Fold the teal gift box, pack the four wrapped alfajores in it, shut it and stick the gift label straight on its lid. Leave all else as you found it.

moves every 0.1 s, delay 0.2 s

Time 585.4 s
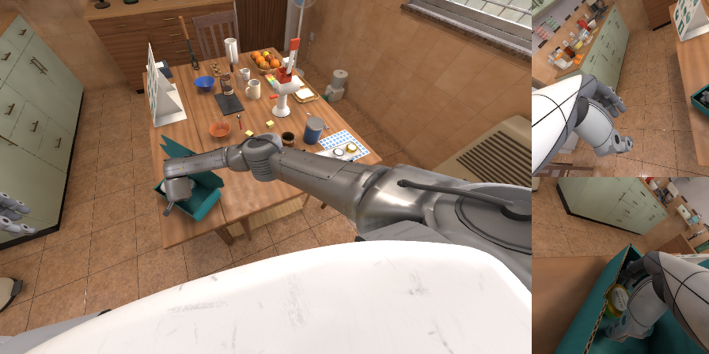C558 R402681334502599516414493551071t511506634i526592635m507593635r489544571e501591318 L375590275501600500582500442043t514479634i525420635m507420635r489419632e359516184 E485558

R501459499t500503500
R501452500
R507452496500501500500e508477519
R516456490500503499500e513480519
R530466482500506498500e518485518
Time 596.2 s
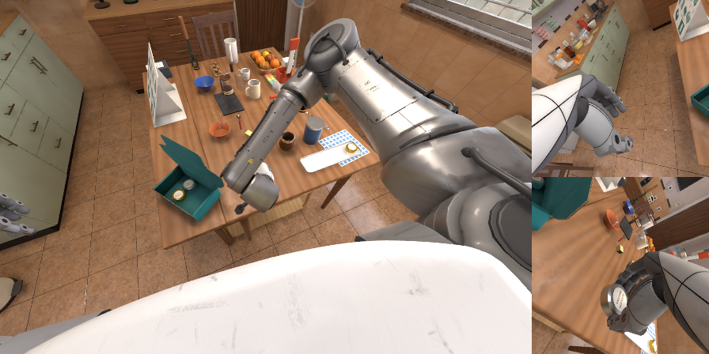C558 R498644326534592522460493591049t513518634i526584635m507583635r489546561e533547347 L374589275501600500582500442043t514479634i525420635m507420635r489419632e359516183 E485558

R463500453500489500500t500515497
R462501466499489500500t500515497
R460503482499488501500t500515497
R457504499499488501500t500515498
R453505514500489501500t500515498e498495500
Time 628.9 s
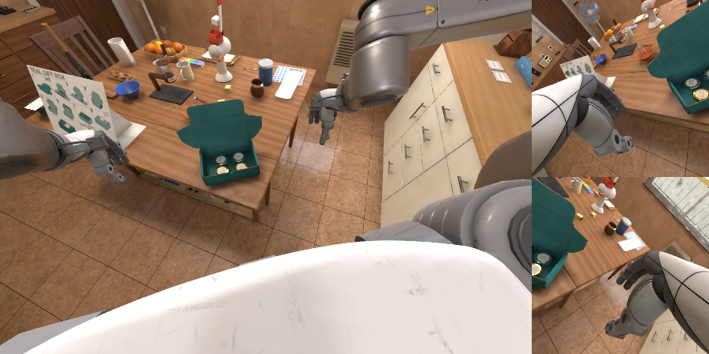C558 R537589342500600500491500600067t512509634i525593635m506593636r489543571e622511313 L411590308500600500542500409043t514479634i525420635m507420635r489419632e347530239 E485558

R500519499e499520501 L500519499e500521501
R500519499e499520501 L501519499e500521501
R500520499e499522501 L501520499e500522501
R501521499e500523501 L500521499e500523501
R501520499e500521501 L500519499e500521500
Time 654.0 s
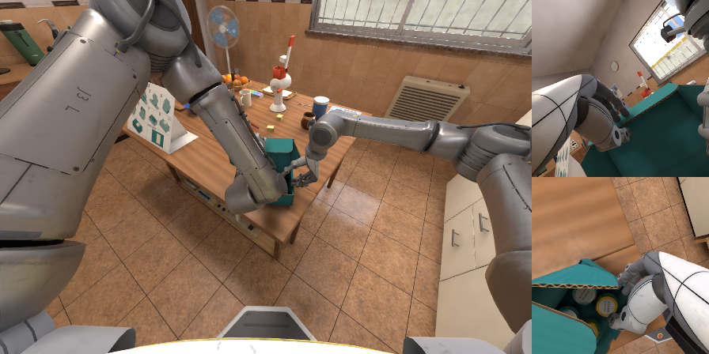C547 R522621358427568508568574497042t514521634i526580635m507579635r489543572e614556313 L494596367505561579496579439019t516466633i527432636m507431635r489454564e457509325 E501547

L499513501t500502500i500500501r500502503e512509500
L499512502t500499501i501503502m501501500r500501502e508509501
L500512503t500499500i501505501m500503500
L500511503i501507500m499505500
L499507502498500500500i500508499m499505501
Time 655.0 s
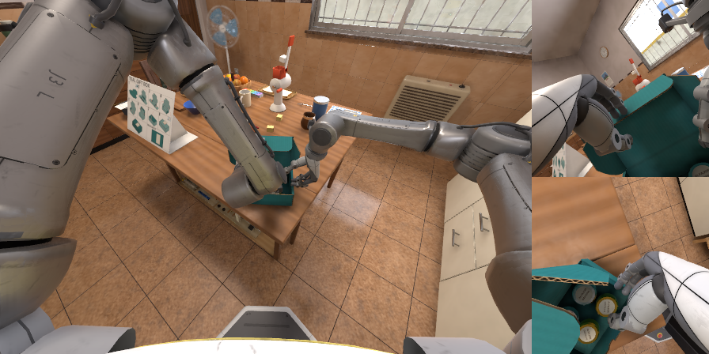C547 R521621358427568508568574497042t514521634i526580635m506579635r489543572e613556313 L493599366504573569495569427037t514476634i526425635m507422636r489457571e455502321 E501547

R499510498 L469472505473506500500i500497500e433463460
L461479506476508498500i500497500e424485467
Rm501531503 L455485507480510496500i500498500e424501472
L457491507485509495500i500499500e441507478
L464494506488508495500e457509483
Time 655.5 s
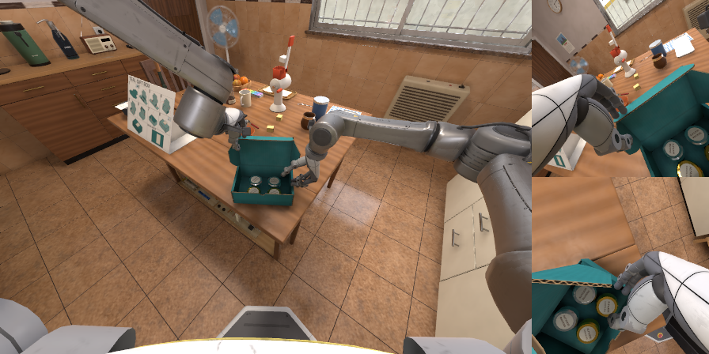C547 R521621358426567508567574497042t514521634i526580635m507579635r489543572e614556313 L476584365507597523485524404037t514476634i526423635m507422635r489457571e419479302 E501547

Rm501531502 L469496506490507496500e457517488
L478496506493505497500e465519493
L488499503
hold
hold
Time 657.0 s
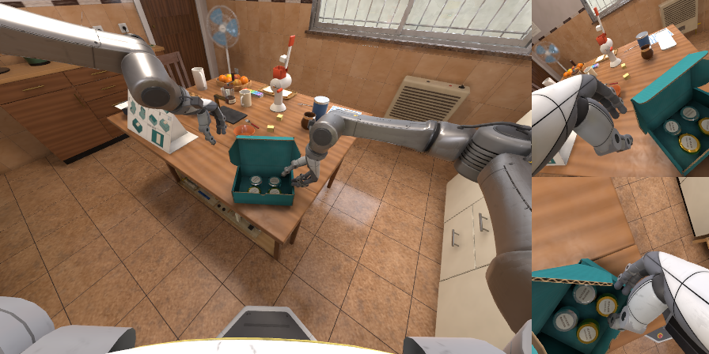C547 R522621358427568508568574497043t514521634i526580636m507579635r489543572e614556313 L461581367515599503474507404037t514476634i526423635m507422635r489457571e382498294 E501547

Le485534505
Le488534506
Rm501531503 Le490534506
Le492534506
Ri500504501 Le493536506
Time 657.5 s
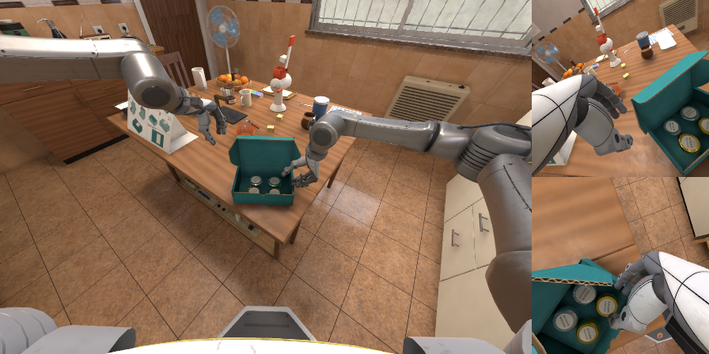C547 R522621358427568508568574497042t514521634i526580635m507579634r489543572e614556313 L461581367515599503474507404037t514476634i526423635m507422635r489457571e374516297 E501547

L501500500e494538506
Le496538506
Le499539507
Le502541508
Le503543508
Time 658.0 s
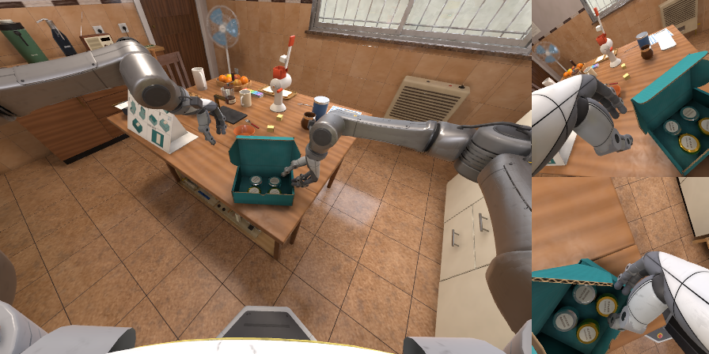C547 R522621358427568508568574497042t514521634i525580636m507579635r489543572e614556313 L460581367515599503474507404037t514476634i526423635m507422635r489457571e370535299 E501547

Le507545508
Le510546508
Le511541507
hold
hold
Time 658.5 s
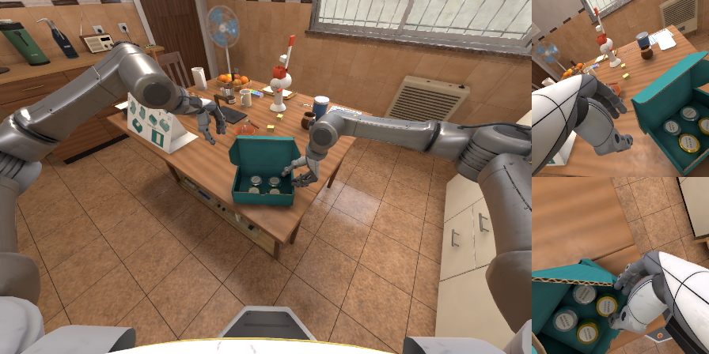C547 R522621358427568508568574497042t514521634i525580636m507579635r489543572e614556313 L460581367516599503474507404037t514476634i526423635m507422635r489457571e372558303 E501547

hold
R505498496501499501500t501503500i500497500m500506503 Lt500497500i500502500m500503500
R513486494503497501500t501505500i500495500m500499501 Lt500494499i500503500m500503499r500500499
R525480493509488499500m500494499 Lt500499500i500501500m500501500r499500500
R535477494516479497500m500492498 Lt500497500i500501500m500502500r499500500
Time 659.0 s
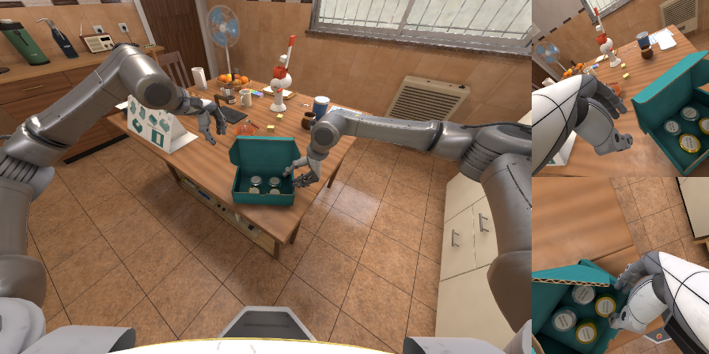C547 R523620357427568508568573498043t514523634i525579636m507585637r489543572e615556312 L461582367515599503474507404034t514475634i526424635m507424635r489457571e374563303 E501547

R538480497521472496500t500502499i500497499m500498499r500500499 L499501499500500498500t500490498i499505499m500505499r500499498
R535484503524468495500t500507499i500495499m500497499r500500497 L497507504499500496500t500499500i500501500m500501500r501500500
R524489513526467494500t500499500i500499500m500500501r499500500e520491477 L495516511498501493500t499504501m500498501
R513492521526467494500t500503500i500499500m500497500r499500500 L493523517498501490500i501497501m500497501
R505493526526467494500t499497501i500503501m500499501r500500502 L490528520497501487500r500500501
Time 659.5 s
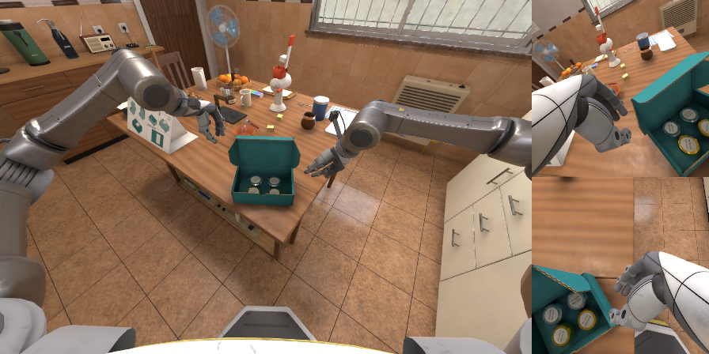C547 R539611356429571500563563546030t515528633i525573635m507576635r489544570e631548298 L460583368518598503474507404023t516467633i525428635m507428635r489456570e372564302 E501547

R502493528526467494500 L489529520497501486500e502535489
R500494528526467494500i500502500m500501500 L490530520497501486500
R500494527526468495500 L492530519497501486500
R497496525523471496500 L496527517497500488500
R492496522520476497500 L502522514498500490500
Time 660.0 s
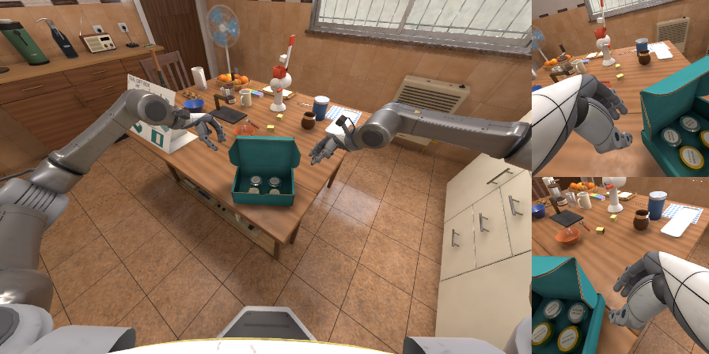C547 R543607371442581495515517597032t515527634i525575636m507575636r489543572e635548293 L456598379542591495473507404032t515473634i526425636m507425636r490457571e372580296 E501547

R482498514513486498500 L514513508499500494500
R475499506506495500500 L522505501500500497500
R482499501501499501500 L517500498
hold
hold
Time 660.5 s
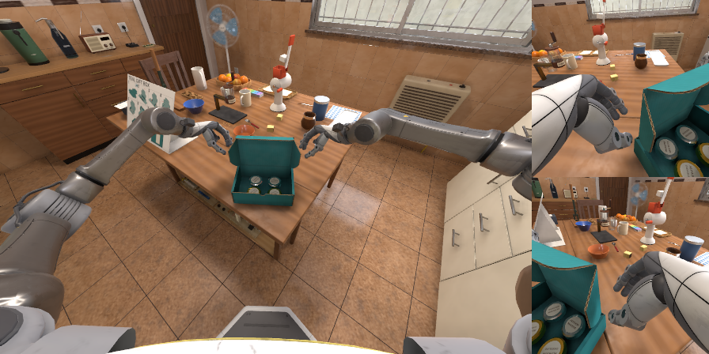C547 R537606379447585498485493599032t515527634i525575635m507575635r489543572e631555296 L461606384553585492473507404032t515473634i526425636m507425636r490457571e378590296 E501547

hold
R499499499
hold
hold
L500499498
hold
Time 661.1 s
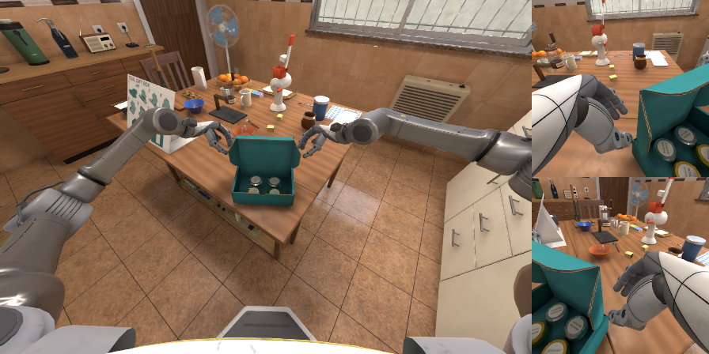C547 R535606379446584498485493599032t515527634i525575635m507575635r489543572e631555297 L462606384553584492473508404032t515473634i526425636m507425636r490457571e378590297 E501547

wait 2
R491499500t501504500i500497500m500496500 L510499499t501495500i500505500m500504500
R482499501t501506500i500495500m500495500 L519499499t501494500i500506500m500505500
R478500502m500495500 L522499499t501494500i500506500m500506500
R479500502t501504500i500495500m500495500 L521499499t501496500i500506500m500506500
R481498502t501504500i500495500m500495500 L519498499t501496500i500506500m500506500
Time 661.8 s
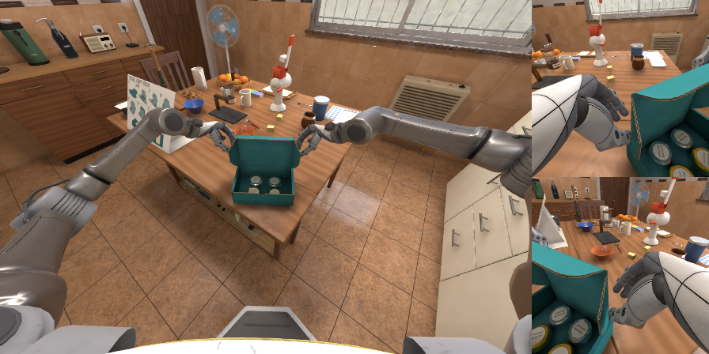C547 R530606380446584498485493599024t515531634i525571635m507571635r489543572e629555300 L468606384553584492473508404023t515468634i526430636m507429636r490457571e380590299 E501547

R483498501501500500500t501505500i500495500m500495500 L517498499t501495500i500502500m500506500
R487499501t501506500i500495500m500495500e489499510 L514499499t501494499m500506499
R489499500t500501500i500495500m500495500 L512499498t500499499m500506499
R492498500i500500499m500495500 L508498499m500505500
R495499500t500501499m500494500 L505498499t502484496i498508498m500504498r500500499
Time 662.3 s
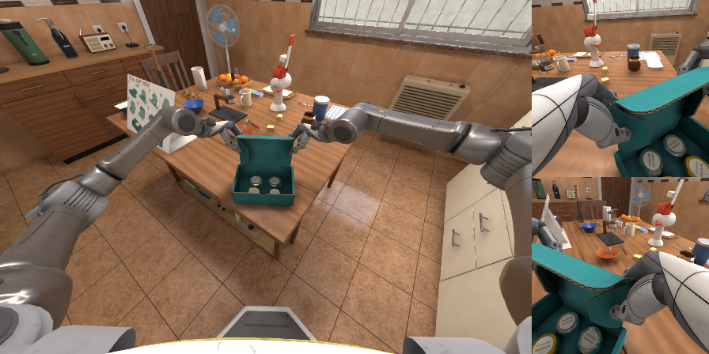C547 R522606381447585498485493599015t516533635i526565636m507563636r489543572e623555305 L476606384553585492473508404014t516466635i526434636m507439635r490457571e385590303 E501547

R496499500i500501500m500494500 L504499499t504468489i497515495m499509494r500500497
Rt502513497i499496500m500497498r500500499 L504499499t505460482i497518492m499514491
R497500497502500500500t503528492i498489497m499493495r500500497 L503499496502500500500t503470485i498515493m499512493r500500497
R497500492505500499500t505538485i497484494m499488492 L502499492505500500500t503471486i497516493m499513493r500500497
R497501483511500499500t503533485i498486494m499486492r500500497 L500500483511500499500t502471486r500500497e491513484
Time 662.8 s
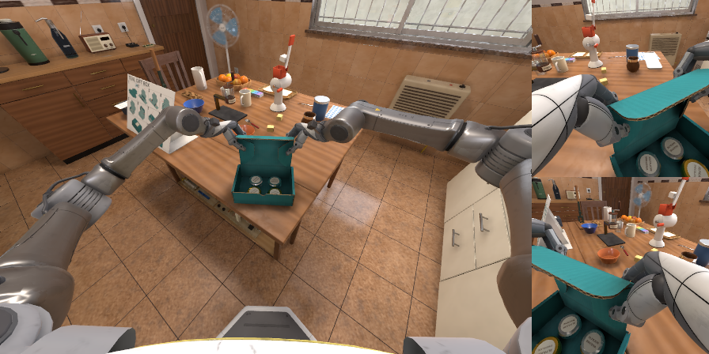C547 R520606382447585498485493599009t516534635i525562635m507557635r489544571e621555306 L478606384553585492474508404000t517458633i525439634m506443633r490457569e386590304 E501547

R497502474516500499500t503531485i498485493m498485491r500500497 L499502475516500499500t502471486r500500497e485519475
R497505471518499499500t502530486i498484493r500500497 L499505471518500499500t502471486r500499497
R497508472518499499500t502530486r500500497 L499509472518500499500t501471486m504511494r500499497
R496512474518500499500t502530485m499486492r500501497 L500513474518500498500t501471486r500499497
R495516475518500499500t502530485r500501497e507554477 L500516476518500498500t501471486
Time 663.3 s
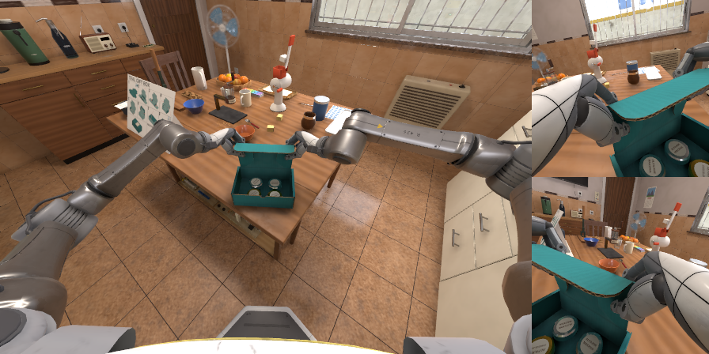C547 R519607373448583519484469594000t517541633i526560634m506555633r489544566e626559302 L478607375554583514474532409000t517458633i524440634m502444633r490456564e380596295 E501547

R495518477517499499500t502531485r500501497e500572469 L501519479517501499500t500471486r499499498
R493519480515498500500t504533484i496487494m496485492e489597454 L501520482515501499500t500470485i499514494r499498499
R494521482515499500500t504534484i496488495r500501498e473615436 L502522484515500499500t500469485i499512495
R497525484517500500500t504534483e458612423 L502524484516500499500t500468485
R500522488515501499500t504535483r500502499e461578437 L502521488513500499500t504467484i497511495
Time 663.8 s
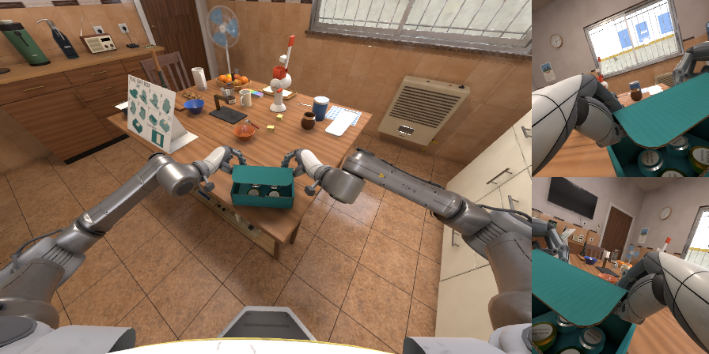C547 R518614363449574544483442579002t517539634i525557633m508557634r489545562e628592286 L477614365556573539475560424001t517460633i525443633m508443633r489454560e375608277 E501547

R500514495t504535483e478536467 L503513494t504467484
Rt504534483i498488494 Lt504467484
Rt504534483 Lt504467484
R500505501t504534483 L503504500t504467484
R500503501497500500500t502518494i498494498m498491496 L502502501497501501500t502482494i499506498m498507497
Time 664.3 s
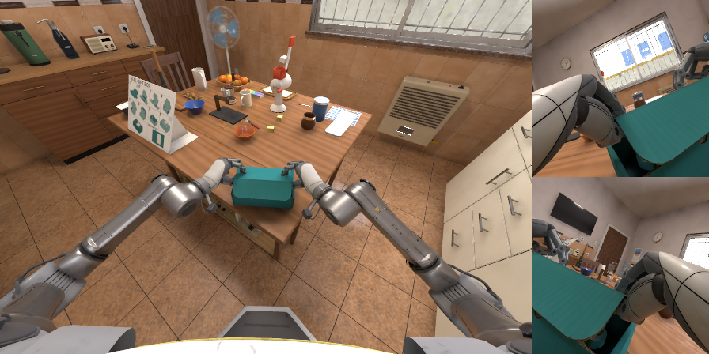C547 R518619360450566556483429568002t517539634i525557633m508558634r489547560e616625262 L477619362556565551476571434002t517460633i524443633m509442633r489453560e377617266 E501547

R501499503494500500500t500500501i499500500m500499500e500497509 L502499502494501501500t500499500i500500501m500501500
R501497504491500500500t500499500m501500500 L502496503492500501500t500501500i500499500m500499500
R501495503491500500500i500501500m501501500 L501494504492500501500
R502493503492500500500t500501499m500501500 L499492503492500501500t500500499i500499499m500498500
R503492503492500500500t500501499i500501500m500501500 L498492503492500501500i500499500
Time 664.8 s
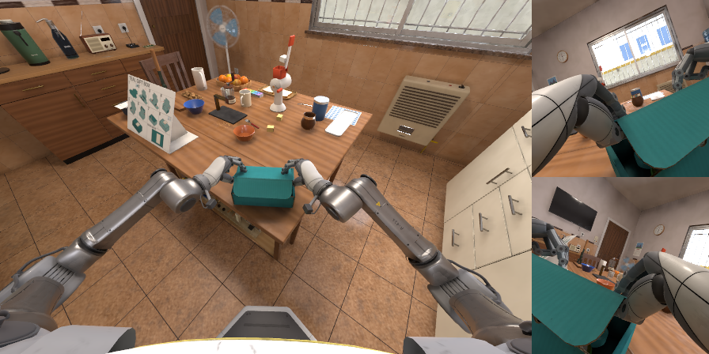C547 R518618360449569552484433572006t516536635i524558634m508559635r489547560e615624264 L477618362556569546476567430005t516463634i524442634m508441633r489453560e376615268 E501547

R504492503492500500500t500498499i500504500m500505500 L497492504492500501500t500502499i500495500m501495500
R507492504491500500500t499495499i500510500m500511499r500498505 L494492505492500501500t499506500i500489501m500489501r500502505
R512491505491500500500t499492499i500515500m499515499 L489491506491500501500t499509500i501484501m499485501r501503507
R517490506490500500500t499492499i500515500m498512500r500499506 L484489508491500501500t499508500i501485500m499491501r501503507
R523490506491500501500t499496500m499504501r500499506 L479490509491500501500t499504500i501494500m499497501r500501505
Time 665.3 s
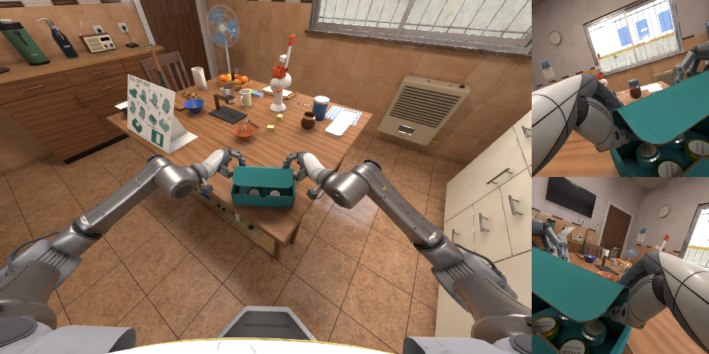C547 R520615361449576541484445582019t515531634i525566635m508567635r489546562e618617272 L476615364555575535475556421019t515469634i524434634m509433634r489454562e374608275 E501547

R528491505493500501500t500500501i501500501m499499501e520477501 L473491508493500500500t500500501i501501500r500500504
R533493504496500500500i501495501r500499503e522477494 L469493507495500500500t500498500i500505500m499501500
R536495502497500500500e524476489 L465494506i500503501
R529496501t500501500m500499500r500499501e519481490 L471496505499500500500t500499500
R515497500e508491495
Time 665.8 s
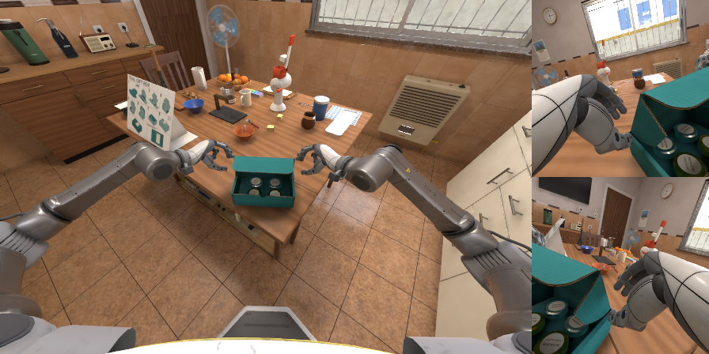C547 R535611364449580530485457589034t514526634i526577636m507576635r489544570e629605273 L461610369555580524474543414033t515474634i525424635m507425635r489457571e365592277 E501547

R503499500 L498500500
hold
L500500499
hold
hold
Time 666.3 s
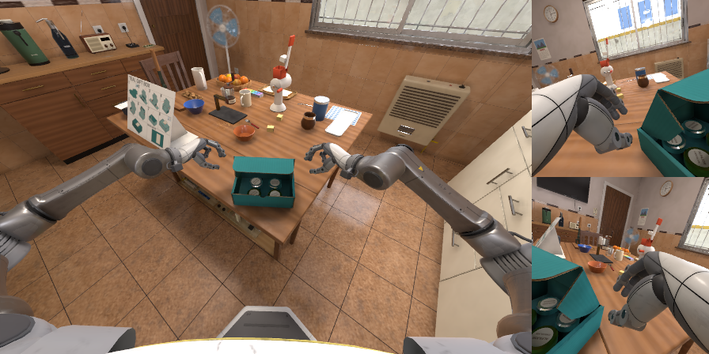C547 R541611365449581529485458589033t515526634i526575636m507575635r489543571e634600270 L456610370555580523474543413032t515474634i526425636m507425635r489457571e361588275 E501547

hold
L501499498
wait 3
R491478494494502495500t499497500i500503500m500504500 L501502521488497505500
R482456490488506489500t499493500i500507500m500507500 L502505543476493511500
R478450491486508487500t498490500i500510500m500510500 L504506552472492513500
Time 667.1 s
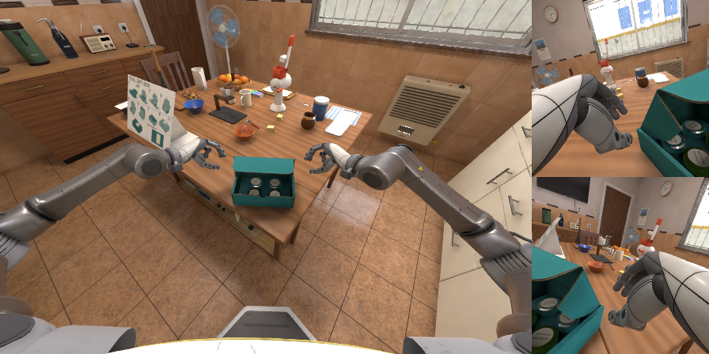C547 R541611365449581529485458589033t515526634i526575636m507575635r489543571e634600270 L456610370555580523474543413032t515474634i526425636m507425635r489457571e361588275 E501547

R476453491485507487500t499493500 L505506548473492512500
R473459491486507487500 L513507538476492510500
R470467492487507487500 L521509529480493508500
R465479495487506488500e449468553 L531513519485494506500e550497538
R460488499488505488500 L540516511488495503500
